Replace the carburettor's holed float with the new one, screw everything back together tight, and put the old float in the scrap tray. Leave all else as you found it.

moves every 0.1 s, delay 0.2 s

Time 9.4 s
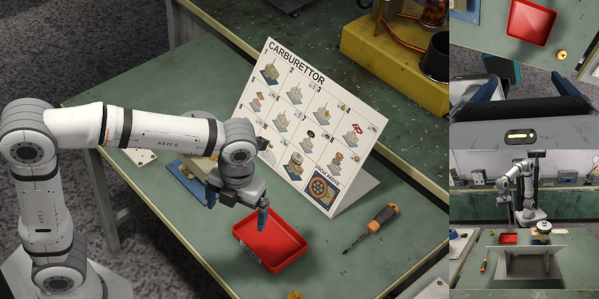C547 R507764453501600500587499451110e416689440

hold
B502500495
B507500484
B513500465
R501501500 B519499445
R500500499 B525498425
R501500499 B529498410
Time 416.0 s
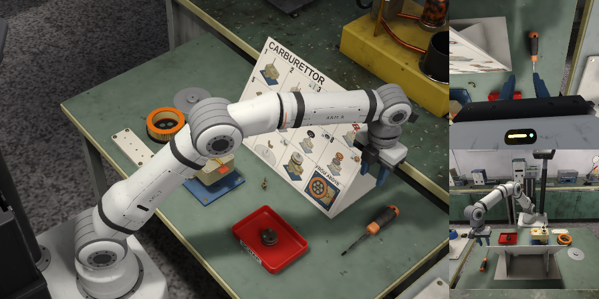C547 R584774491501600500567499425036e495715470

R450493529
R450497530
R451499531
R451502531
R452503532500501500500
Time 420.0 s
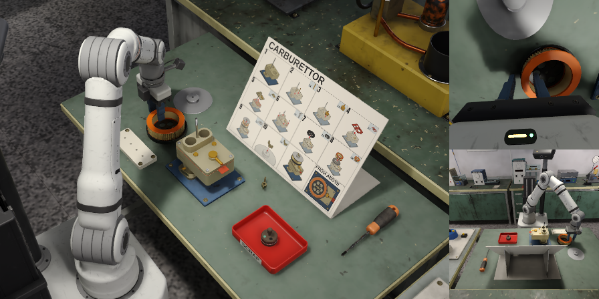C547 R449815583500600500562500422036e437703507

hold
hold
R500500500500500500480
hold
hold
hold
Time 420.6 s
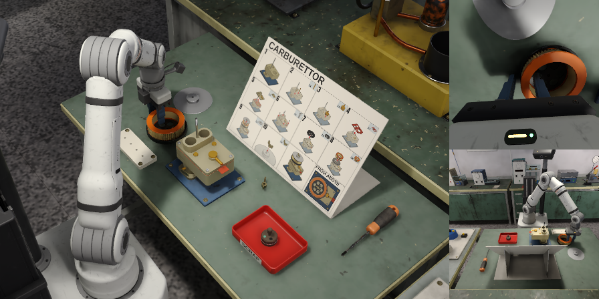C547 R448817583500600500562500422036e438704508

hold
hold
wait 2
R500493500500500500482
R500484500
R500470499
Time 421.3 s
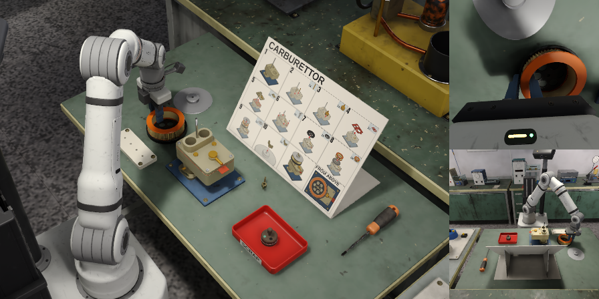C547 R448817583500600500562500422018e438704508

R501459498
R503451496
R505448493
R508449488
R510450485
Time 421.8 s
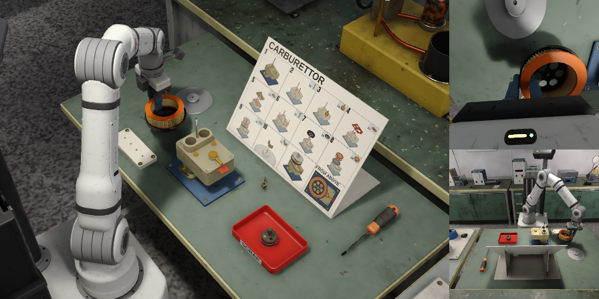C547 R449802582500600501562501422017e437700501

R513452480
R516455476
R519459471
R521464467
R523470464
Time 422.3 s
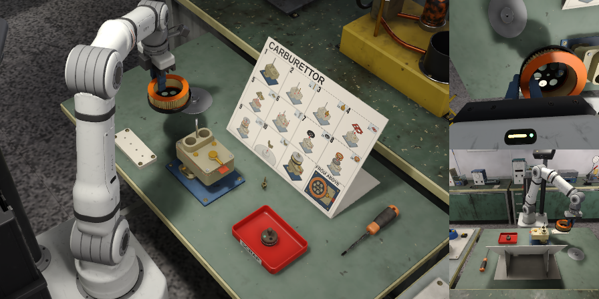C547 R455777574499600501562501422017e436694486

R525476460
R527486458
R527495458
R522505467
R515511478
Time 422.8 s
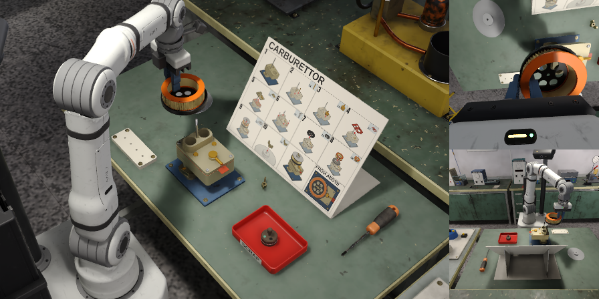C547 R467764555499600501562501422017e435690469

R507511489
hold
hold
hold
hold
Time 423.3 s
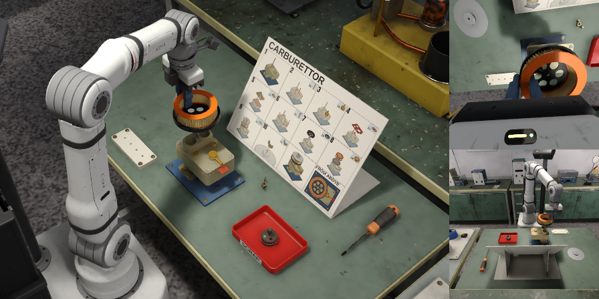C547 R474767545500600500562500422017e434689464

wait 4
R500502499
R500505499
R500508499
R500508500
R500505500
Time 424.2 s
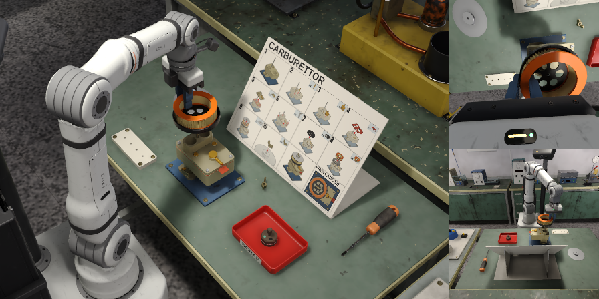C547 R473768545500600500562500422017e434689464

R500502500
hold
hold
hold
R500515500
R500529500
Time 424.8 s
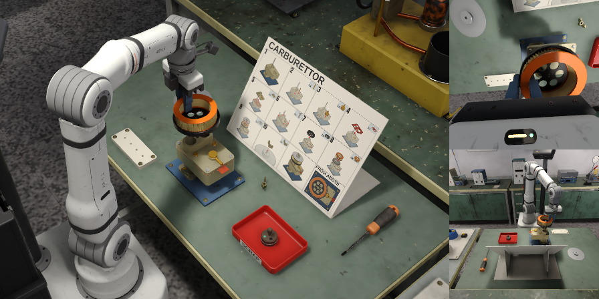C547 R473770545500600500562500422017e434689464

R500534500
R500527500
R500521500
R500517500
R500510500
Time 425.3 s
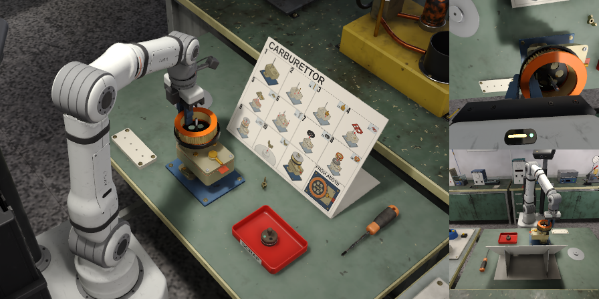C547 R473783545500600500562500422017e435689467

hold
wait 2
R500500499500500500510
hold
hold
R500500500
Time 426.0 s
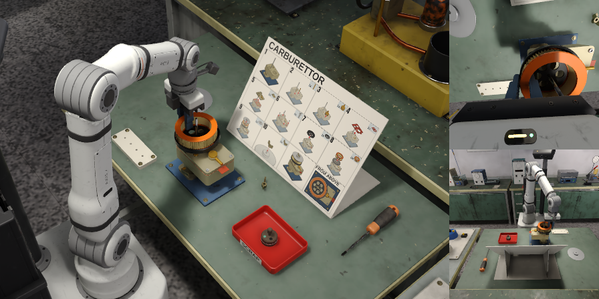C547 R473786545500600500562500422017e436690469

R500498500
R501494500
R502490498
R504492495
R504496494
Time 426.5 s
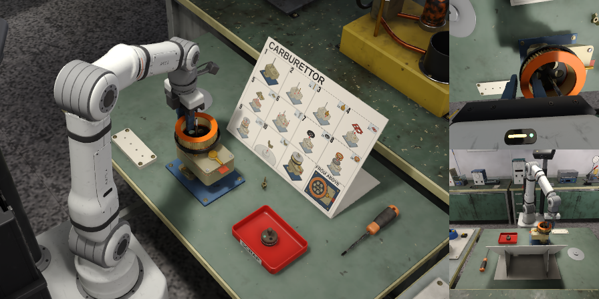C547 R474786545500600500562500422027e436690469

R503499496
hold
hold
hold
R499494502
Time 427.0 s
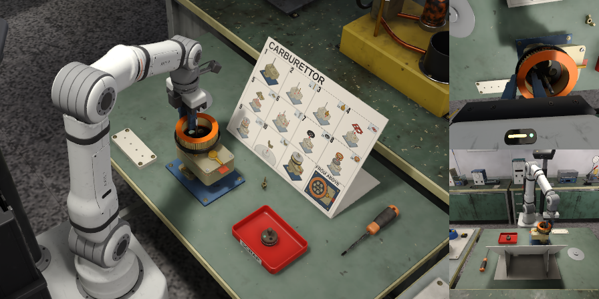C547 R475784543500600500562500422027e435689467

R497488504
R497481504
R498478504
R500475515
R501477529500500500527
R502491542
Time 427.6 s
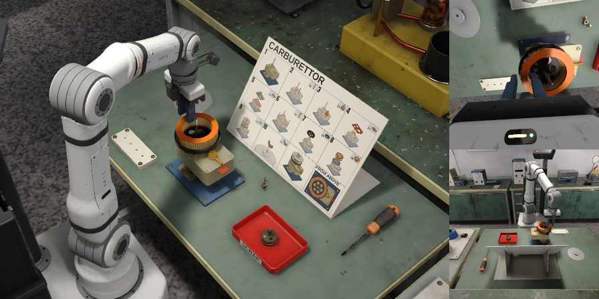C547 R474777544500600500562500422027e435689466

R502506548
R501519550
R501524549
R501527546
R501529545
